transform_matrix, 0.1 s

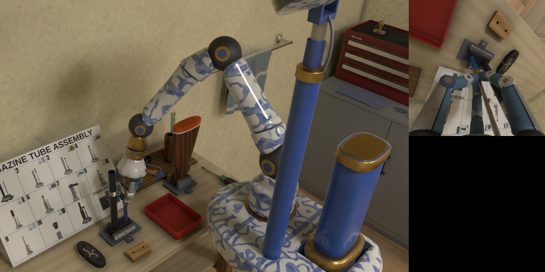R 415 273 133, 0 25 -97, 0 97 25, 0, tips 0 -5 143, 8 7 146, -8 5 145. Base. Camera -488 926 1095, 56 -62 -54, -71 -70 7
matrix: -1.000 -0.003 0.005 0.415 -0.002 0.969 0.247 0.273 -0.006 0.247 -0.969 0.133; gripper: 0.000; thumb: 0.000 -0.005 0.143; index: 0.008 0.007 0.146; middle: -0.008 0.005 0.145
base: 0.000 0.000 0.000

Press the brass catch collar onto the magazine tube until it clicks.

matrix: -1.000 -0.002 -0.002 0.416 -0.002 0.970 0.243 0.273 0.001 0.243 -0.970 0.132; thumb: 0.000 -0.002 0.142; index: -0.001 -0.001 0.140; middle: 0.000 -0.001 0.140
base: 0.000 0.000 0.001
